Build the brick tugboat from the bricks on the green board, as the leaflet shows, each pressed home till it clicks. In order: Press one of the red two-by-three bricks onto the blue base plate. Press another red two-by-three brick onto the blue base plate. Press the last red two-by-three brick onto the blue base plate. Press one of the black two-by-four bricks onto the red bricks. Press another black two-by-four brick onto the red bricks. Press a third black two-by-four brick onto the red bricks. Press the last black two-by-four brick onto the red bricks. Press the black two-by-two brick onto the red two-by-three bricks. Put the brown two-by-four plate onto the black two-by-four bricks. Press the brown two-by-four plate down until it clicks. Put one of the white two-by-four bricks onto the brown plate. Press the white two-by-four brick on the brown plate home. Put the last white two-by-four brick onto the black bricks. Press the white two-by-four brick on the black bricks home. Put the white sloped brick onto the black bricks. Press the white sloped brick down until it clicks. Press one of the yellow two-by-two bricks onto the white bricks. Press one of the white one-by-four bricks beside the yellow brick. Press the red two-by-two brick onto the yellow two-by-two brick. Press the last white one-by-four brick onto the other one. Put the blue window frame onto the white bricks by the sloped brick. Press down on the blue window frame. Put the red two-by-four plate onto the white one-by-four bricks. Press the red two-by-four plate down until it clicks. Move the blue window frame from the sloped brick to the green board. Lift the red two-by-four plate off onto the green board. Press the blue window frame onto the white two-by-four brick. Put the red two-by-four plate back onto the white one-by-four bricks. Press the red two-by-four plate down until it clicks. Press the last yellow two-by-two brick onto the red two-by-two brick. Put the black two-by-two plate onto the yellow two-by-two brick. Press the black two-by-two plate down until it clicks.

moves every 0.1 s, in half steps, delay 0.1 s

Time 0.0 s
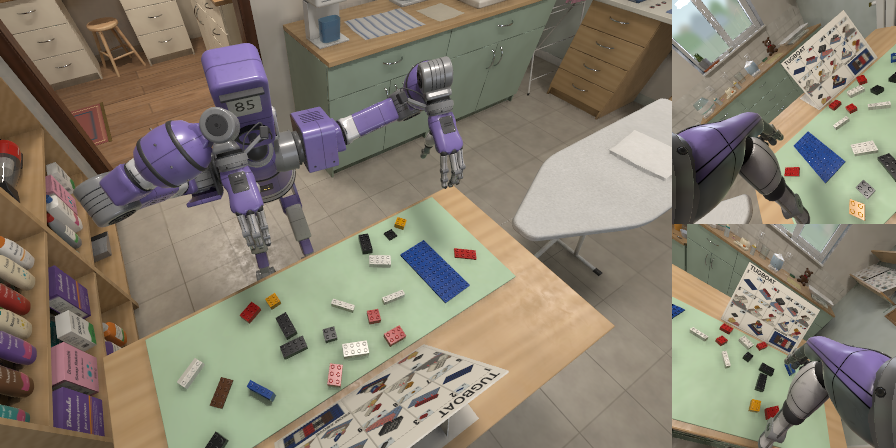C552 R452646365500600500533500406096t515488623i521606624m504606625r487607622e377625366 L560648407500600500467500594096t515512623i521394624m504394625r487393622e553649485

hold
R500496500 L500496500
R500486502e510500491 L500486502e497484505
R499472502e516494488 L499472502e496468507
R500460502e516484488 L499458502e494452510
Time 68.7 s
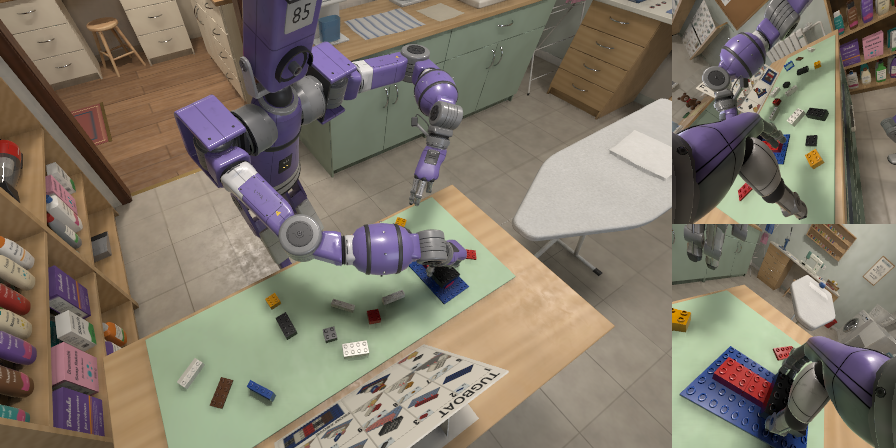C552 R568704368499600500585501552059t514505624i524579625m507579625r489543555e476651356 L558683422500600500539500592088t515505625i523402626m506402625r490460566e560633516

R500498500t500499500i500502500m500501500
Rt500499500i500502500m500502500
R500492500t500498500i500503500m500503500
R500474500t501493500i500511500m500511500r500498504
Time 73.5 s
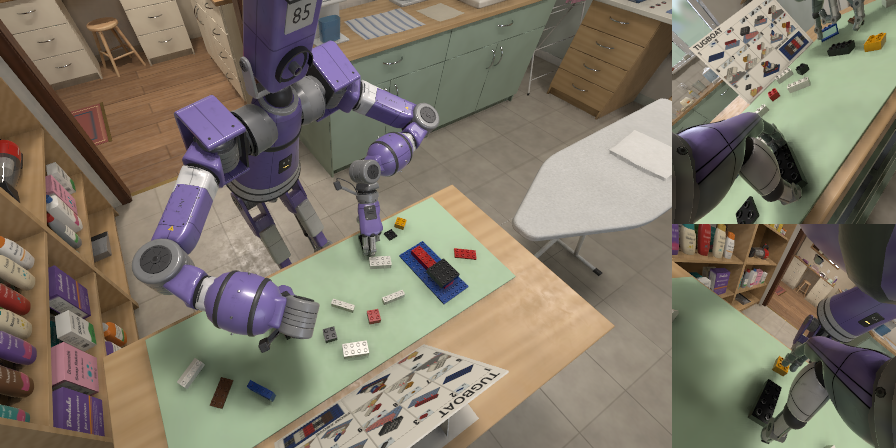C552 R460700331500600500447500584088t515495624i524598625m506598625r490540566e410642334 L517711395500600500484500599058t516487625i523414626m506415625r490459560e564661476

Lt501472494i499514499
Lt501470494i499512499m499516497r500499498
hold
hold
Lm500516497r500499499
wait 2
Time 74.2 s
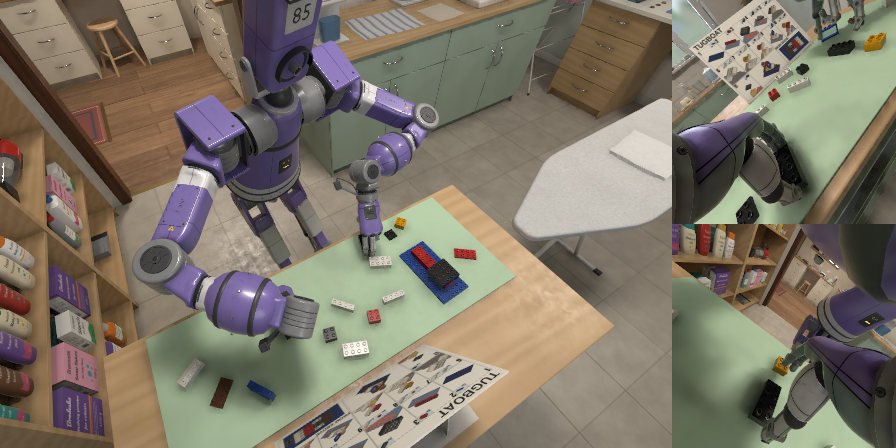C552 R460700331500600500446500584088t515495624i524598625m506598625r490540566e410642334 L517711395500600500484500599057t515488625i524415625m506416625r490457556e564661476

hold
L502478500
L505460497500504500500
L520456491500516498500
L536470485502528500500
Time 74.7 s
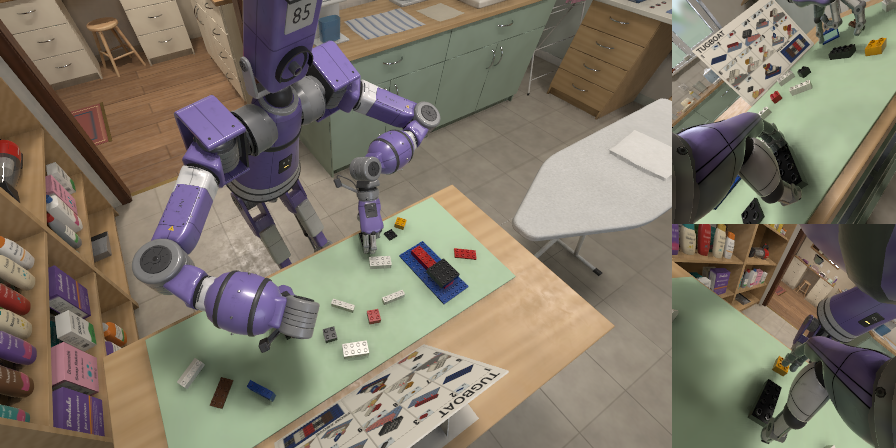C552 R460700331500600500446500584088t515495624i524598625m506598625r490540566e410642334 L517705394500600500486500599057t515488625i524415625m506416625r490457556e565657476

L547480481502534500500
L550486478500536500500
L550488478500536500500
L550488478500536500500
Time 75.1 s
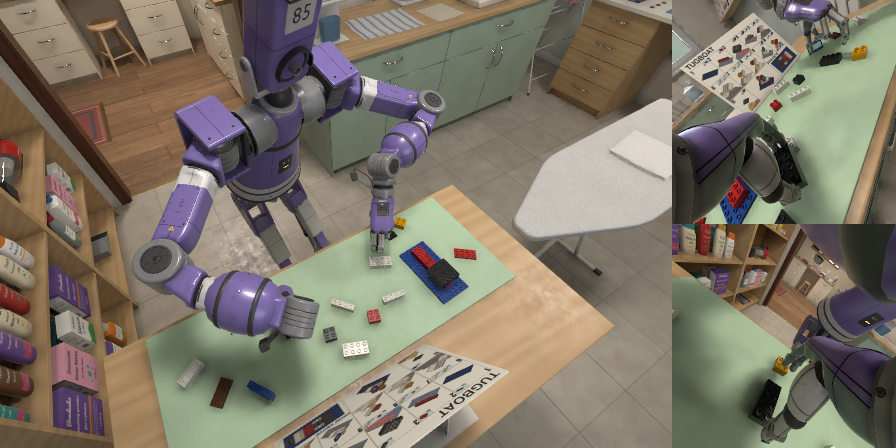C552 R460700331500600500446500584088t515495624i524598625m506598625r490540566e410642334 L527702391501600500510500600057t515488625i524415625m506416625r490457556e568649479

L550488478500538500500
L550490478500538500500e506470492
L548490478500536502500
L548490478500536500500
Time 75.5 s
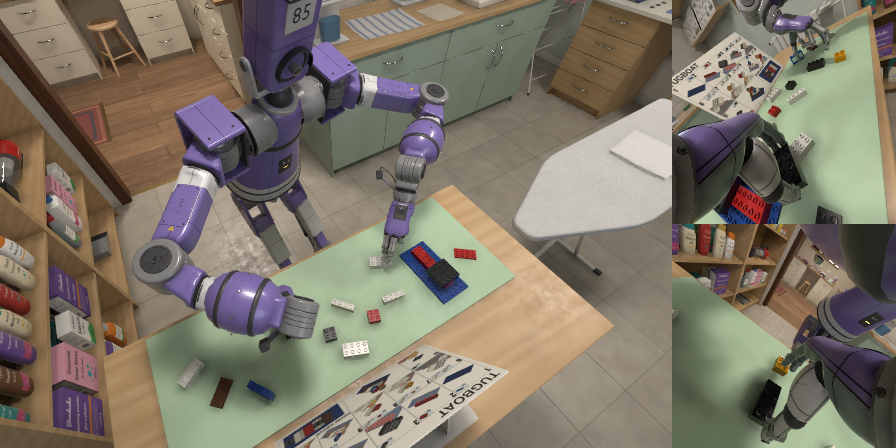C552 R460700331500600500447500584088t515495624i524598625m506598625r490540566e410641334 L537699386501600500535499594057t515488625i524415625m506416625r490457556e569643478

L550490478500536500500
L548490478500536500500
L550488478500538500500
L548490478500538500500
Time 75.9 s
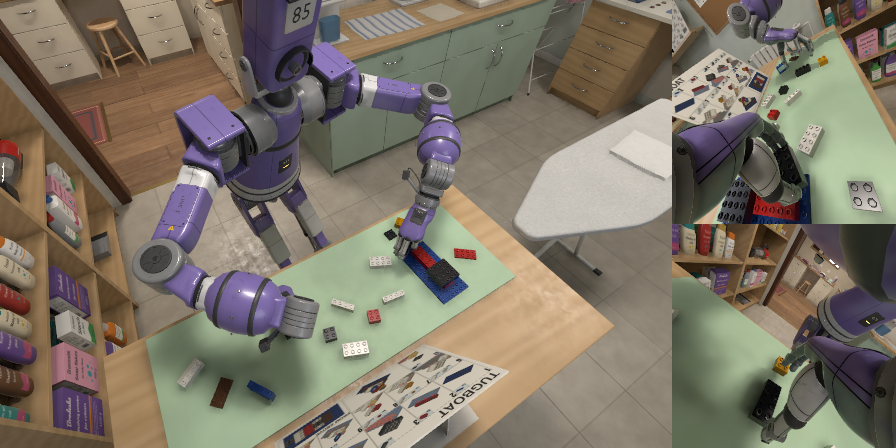C552 R460700331500600500446500584088t515495624i524598625m506598625r490540566e410641334 L547697382500600500558500582057t515488625i524415625m506416625r490457556e569643472

L548490478500538500500
L548490478500536500500
L547490481500534498500
L541494482500532498500
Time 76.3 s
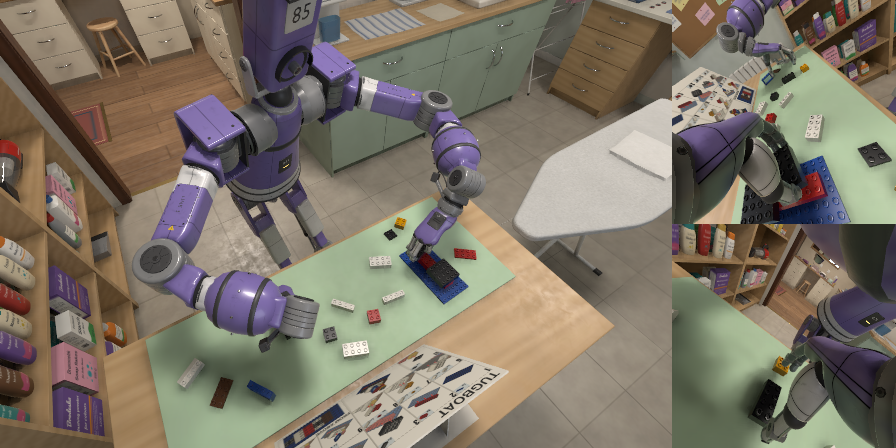C552 R460700331500600500446500584088t515495624i524598625m506598625r490540566e410641334 L557695377500600500577500564057t515488625i524415625m506416625r490457556e567644461

L530508487500524498500
L519518491500516500500
L509518496
hold
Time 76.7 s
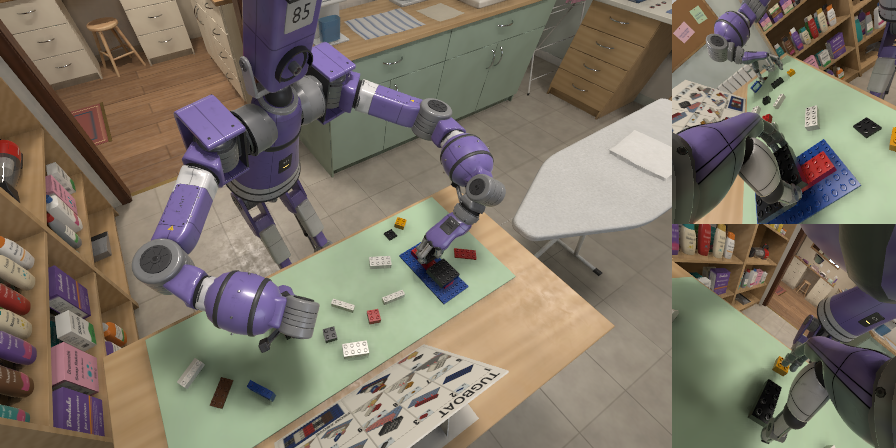C552 R460700331500600500446500584088t515495624i524598625m506598625r490540566e410641334 L563697375500600500586500551057t515488625i524415625m506416625r490457556e565645454

hold
hold
hold
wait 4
L500506500e502496500
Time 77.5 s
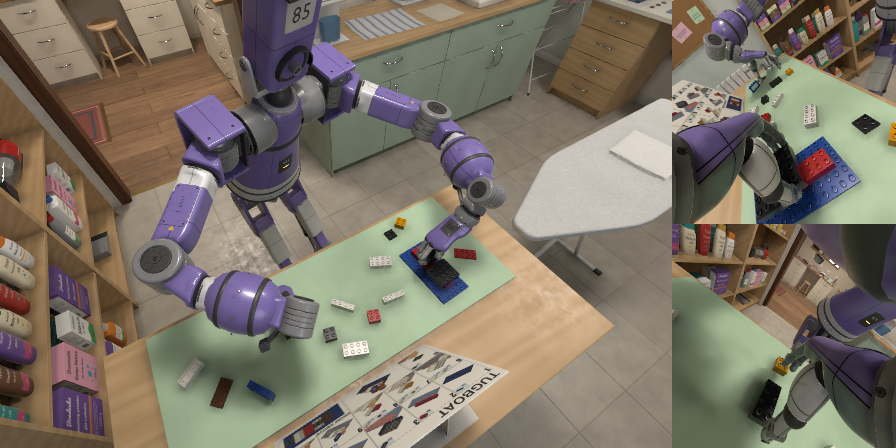C552 R460700331500600500446500584088t515495624i524598625m506598625r490540566e410641334 L563697375500600500586500551057t515488625i524415625m506416625r490457556e565645454

L500514498500498500500
L500522498
L497526497500498500500
L499524496
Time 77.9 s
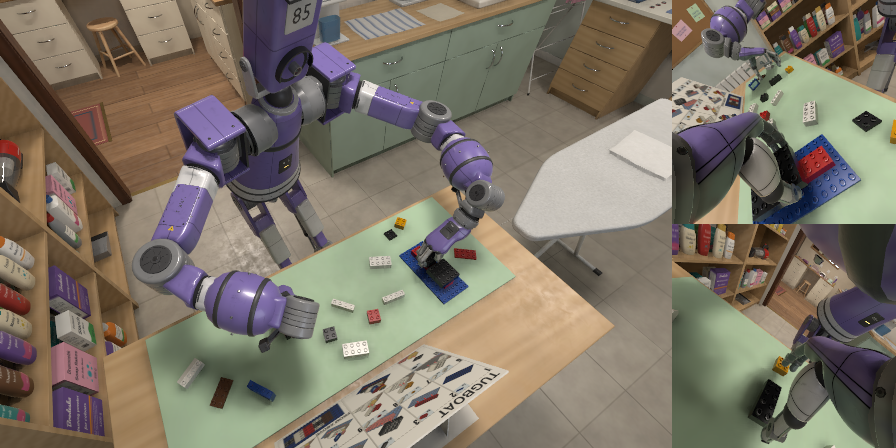C552 R460700331500600500446500584088t515495624i524598625m506598625r490540566e410642334 L563701374500600500585500552057t515488625i524415625m506416625r490457556e565646453

L501516496
L503508497
hold
L503502503
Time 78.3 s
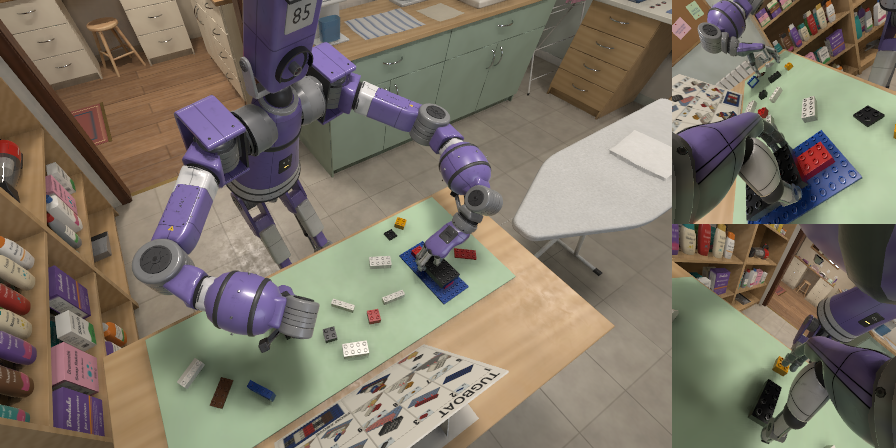C552 R460700331500600500447500584088t515495624i524598625m506598625r490540566e410642334 L563703374500600500585500553057t515488625i524415625m506416625r490457556e564647453

L507500504
L507500504
L502500501
L498502499
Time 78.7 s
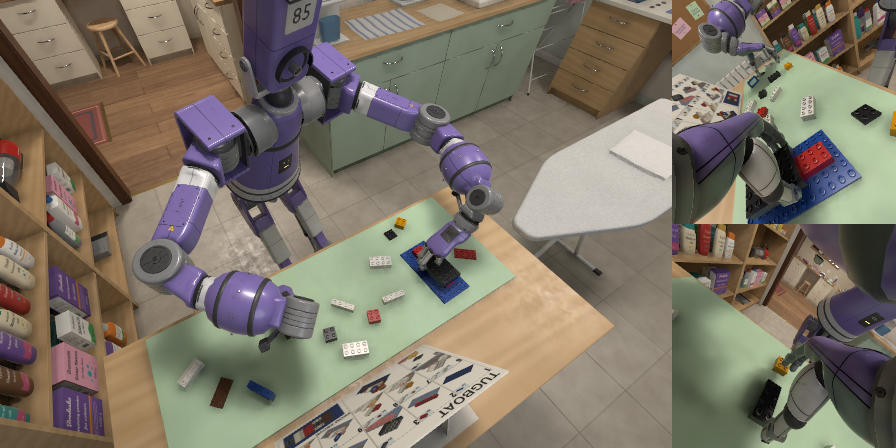C552 R460700331500600500447500584088t515495624i524598625m506598625r490540566e410642334 L564703374500600500585500553057t515488625i524415625m506416625r490457556e565647453

L495502497
L496508499
L498514500
L500520500
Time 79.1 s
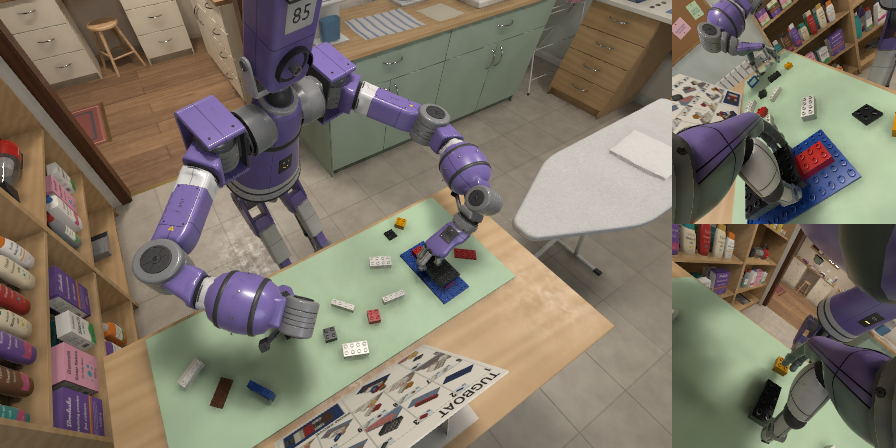C552 R460700331500600500446500584088t515495624i524598625m506598625r490540566e410642334 L563704374500600499585500553057t515488625i524415625m506416625r490457556e564647453

L500524500
L500522500
hold
L500510502
L500504502t502470494i499513499
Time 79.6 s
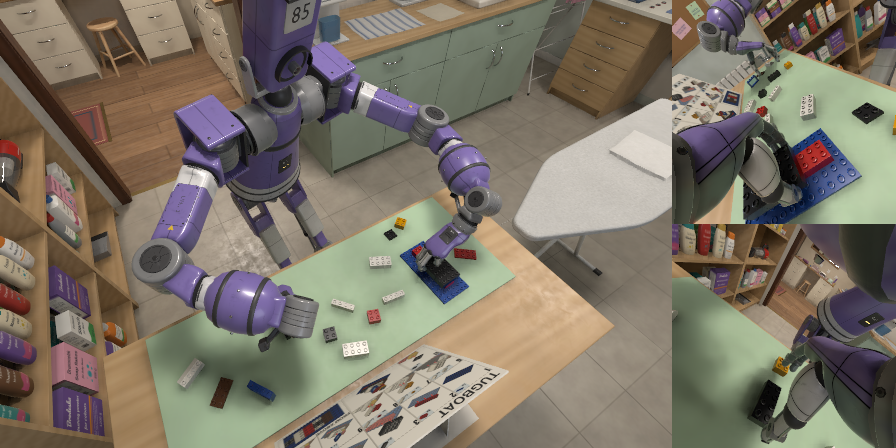C552 R460700331500600500446500584088t515495624i524598625m506598625r490540566e410642334 L563705374500600499585500553057t515489625i524416625m506416624r490457556e564648453

L500504500
L500504500
hold
hold
R501520498t500504500i500496500m500496500 L500502500t501477497i499510500m500512499
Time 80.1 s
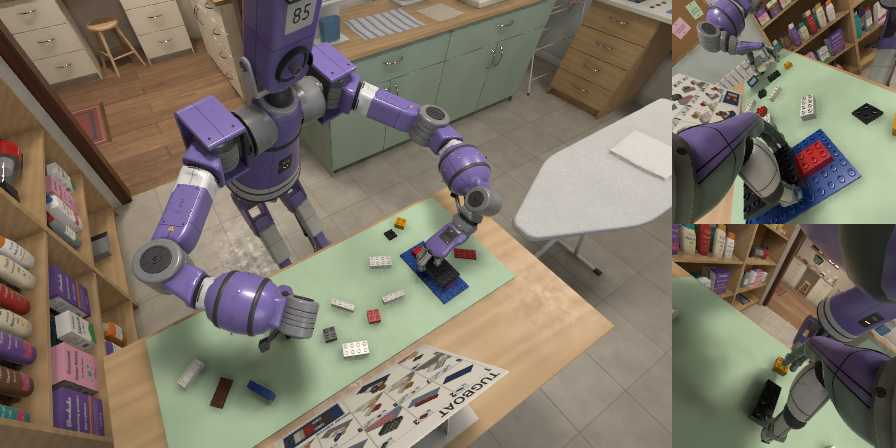C552 R460700331500600500446500584088t515495624i524598625m506598625r490540566e410642334 L563705374500600500585500553057t515489624i524416625m506416625r490457556e564648453

R501540496500502498500t500506500i500494500m500494500 Lt500492500i500503500m500504500
R501550498t500506500i500494500m500494500 L500500500t500501500i500499500m500499500
R500546498t500506500i500494500m500494500 Lt500501500i500499500
R500530500t500506500i500494500m500494500 Lt500501500i500498500m500498500
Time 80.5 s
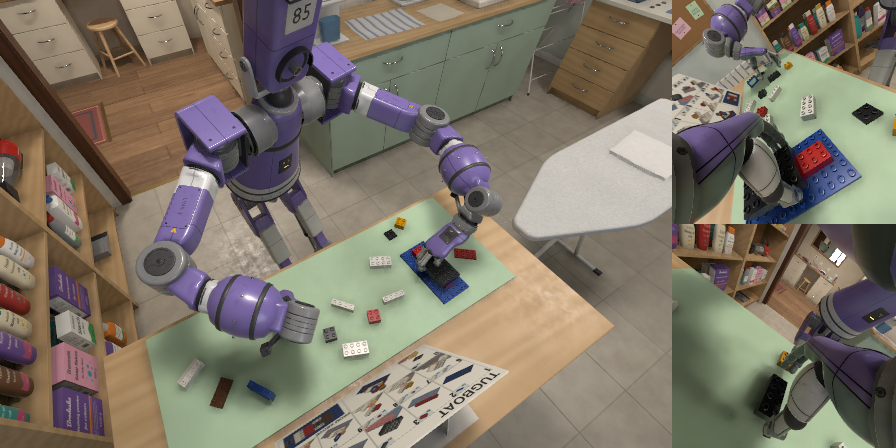C552 R460708330500600500447500585076t515501624i524592625m506592625r490540566e411645334 L563704374500600500585500553061t515491625i524415625m506415625r490457556e564648453

R500512500498500500500t500506500i500494500m500495500 L500494502t500502500i500498500m500498500
Rt500506500i500494500m500495500 L500476502t500506500i500495500m500494500r500501502
Rt500505500i500494500m500495500 L499458506t500510500i500492500m500491500r500501505e509474512
Rt500505500i500494500m500495500 L491450531t500507500i500495500m500494500r500501505
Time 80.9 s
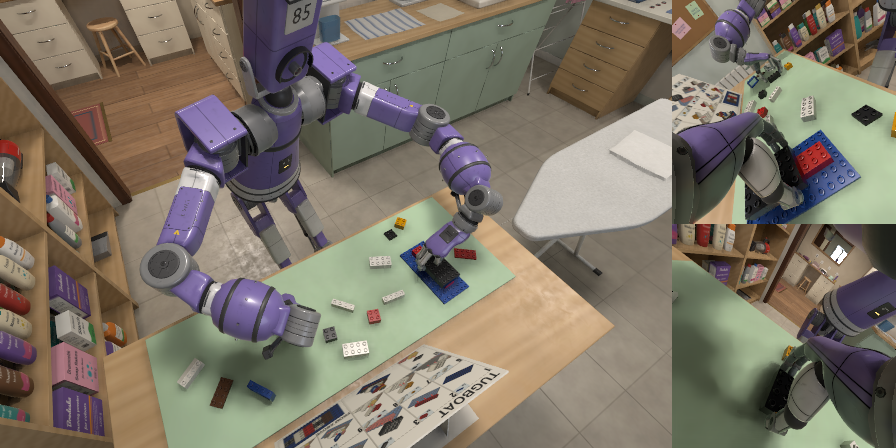C552 R460710330500600499447501585062t515508624i524585625m506586625r490540566e411646334 L563701374500600500585500553069t515495625i524410625m506410625r490458557e565645454

Rt500500501i499500500m500499500 L483452559m500498501r500501506
Rt501512500i499495500m500496500r500500499 L477462584r500501505
Rt502525497i499490499m500491498r500500497 L474468597m500501500r500501504
Rt502533494i499484499m500486498 L471474602
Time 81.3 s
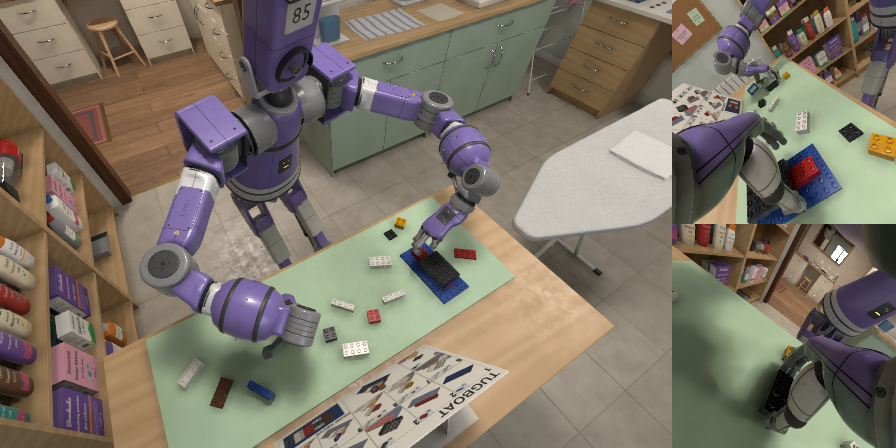C552 R460710330500600499447501585059t515509625i523583625m506584625r490540566e411646334 L560692387501600500585499553079t515500625i524407625m506406626r490459564e569642472

Ri499484498m500486497r500500497 L472476599t500499500e502482602
Rt502531494i499482498m500484497r500500497 L472476599e495480602
Rt502531494 L471476602e489478601
Rr500500497 L471478602e482480599
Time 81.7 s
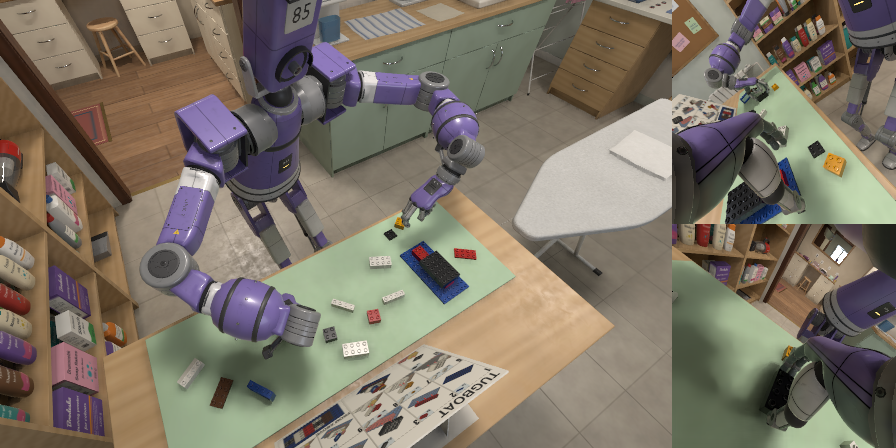C552 R460710330500600500447500585057t515511625i524583625m506584625r490541561e411646334 L554687407501600499585500553078t515500625i524407625m506407625r490460566e569638493

L472474599
Rr500501497 L473476595
L475480586
L481494566
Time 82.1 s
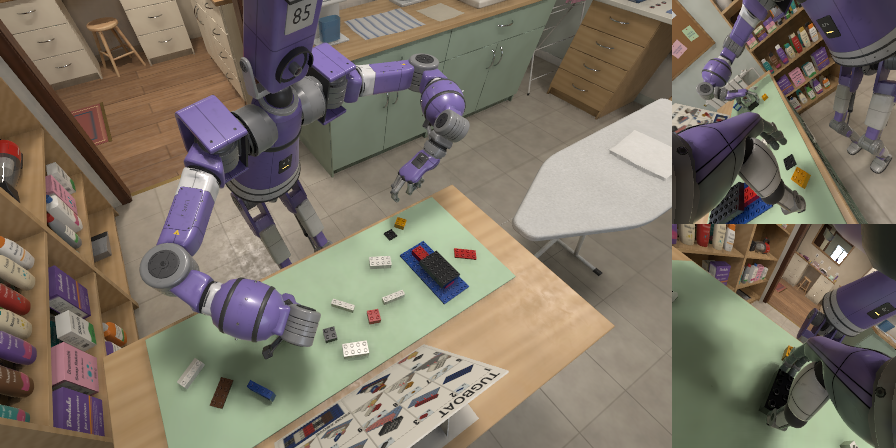C552 R460710330500600499447501585057t515511625i524583625m507583625r490541558e411646334 L548682427501600499585500553077t515499625i524407625m506407625r490460566e563634512

Rr500501498 L488506544
L495510522
hold
hold
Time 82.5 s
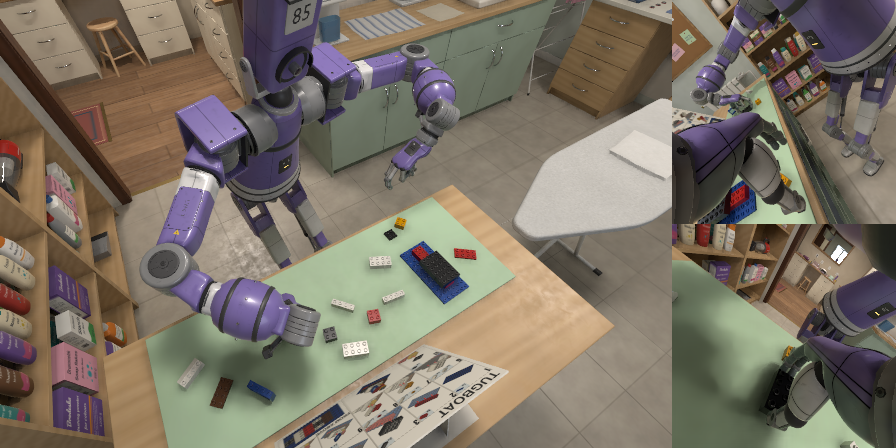C552 R460710330500600499447501585057t515511625i524583625m507583625r490542556e411646334 L546683435500600500585500553077t515499625i524407625m506407625r490460566e560633517

hold
R502476501
R510456506500504500500
R535456518500516500500
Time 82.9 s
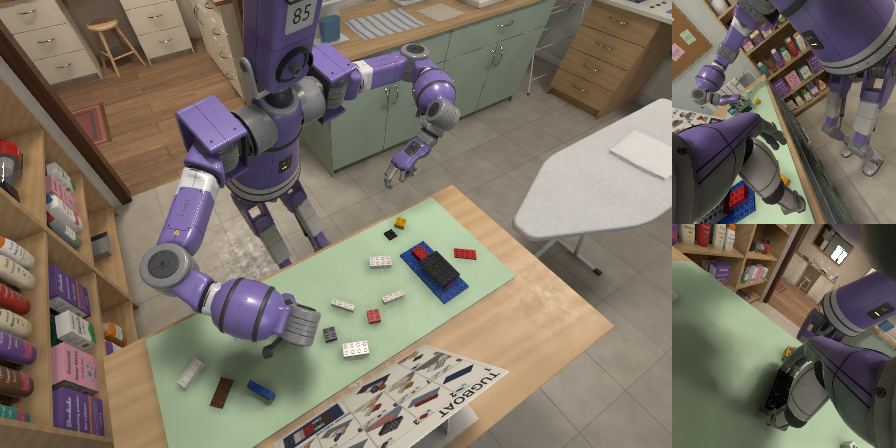C552 R461707330500600499447501585057t515511625i524583625m507583625r490542556e411644334 L546683435500600500585500553077t515499625i524407625m506407625r490460566e560633517

R563474532500530500500e532494495
R582484542502538500500e544498494
R584488542502538500500
R587492545500540500500
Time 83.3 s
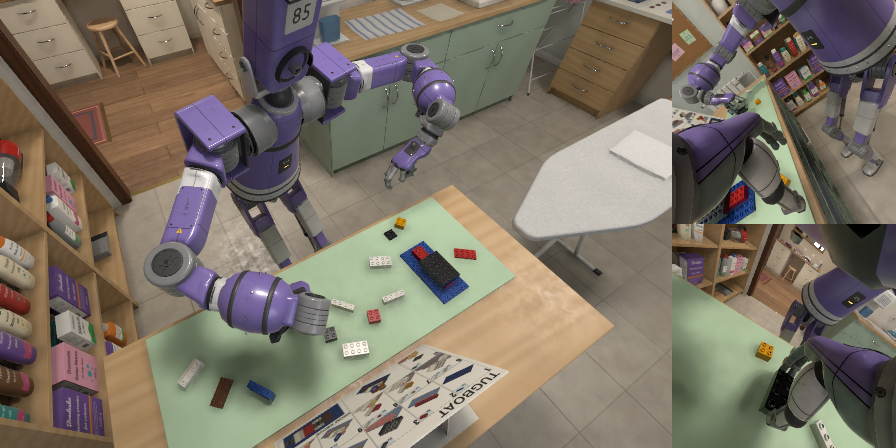C552 R474702337500600500466500594057t515511625i524583625m507583625r490542556e418644333 L546683435500600500585500553077t515499625i524407625m506407625r490460566e560633517

R587492545500540500500
R587492545500540498500
R587492545501540498500
R587492545501540498500e542502502
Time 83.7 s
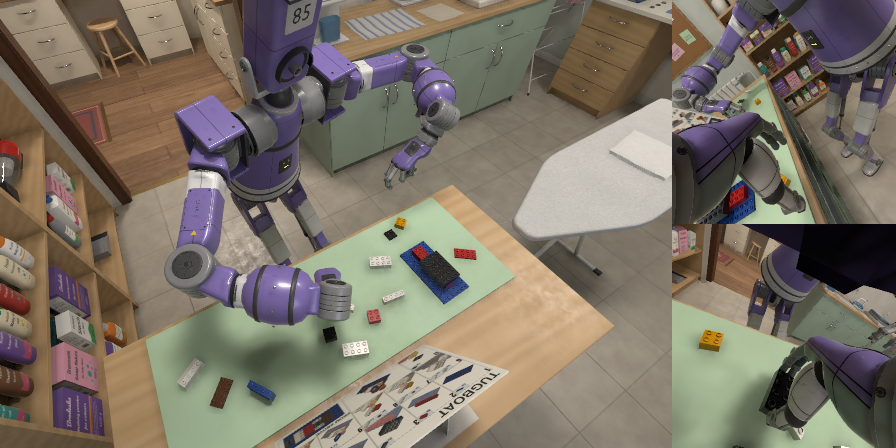C552 R491700346500600499494501600057t515511625i524583625m507583625r490542556e427646333 L546683435500600500585500552077t515499625i524407625m506407625r490460566e560633517

R586492543501540498500
R586490543500540498500
R587492545500540498500
R587490545500540498500
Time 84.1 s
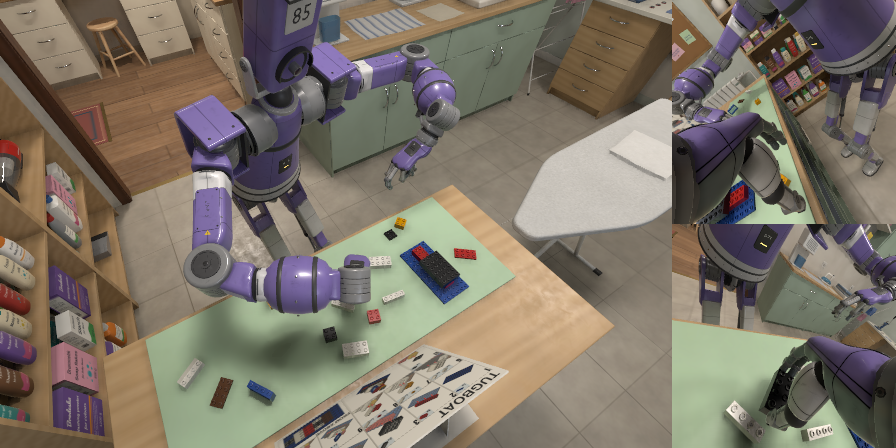C552 R509699355499600500522500598057t515511625i524583625m507583625r490542556e436647335 L546683435500600500585500552077t515499625i524407625m506407625r490460566e560633517

R584492544500538498500e547498509
R587490545500540498500e550494511
R586492543500540498500e550494513
R586492543500540498500e553494516
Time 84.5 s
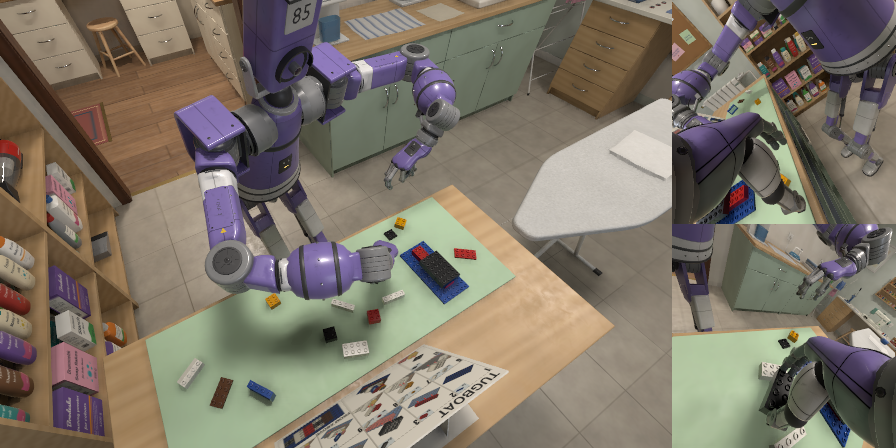C552 R528697366499600500551500586057t515511625i524583625m507583625r490542556e447646337 L546683435500600500585500552077t515499625i524407625m506407625r490460566e560633517

R588492543500540498500
R586492543500540498500
R586492543500540498500
R582490542500538498500
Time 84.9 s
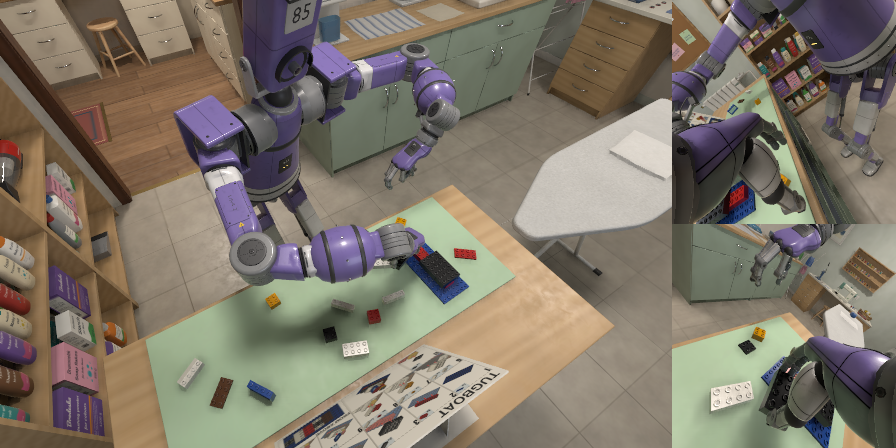C552 R544695374499600500571500571057t515511625i524583625m507583625r490542556e459645342 L546683435500600500585500552077t515499625i524407625m506407625r490460566e560633517

R575494538498534499500e556484528
R556510528498526499500e543490525
R534522514498516499500
R514518505
